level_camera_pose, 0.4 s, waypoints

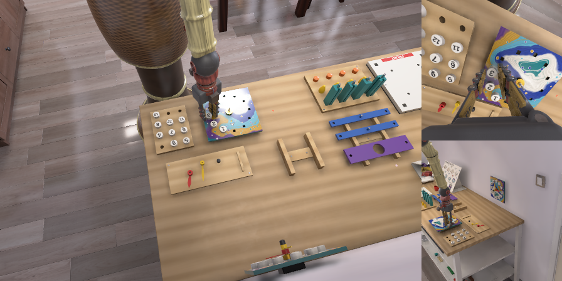R -30 835 533, 0 100 0, 79 0 61, 32. Base. Camera 884, -2 89 45, 100 3 0
R492709383500600500579500561032 B500500500

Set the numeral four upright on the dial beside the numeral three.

R487703381500600500579500562035 B500500501
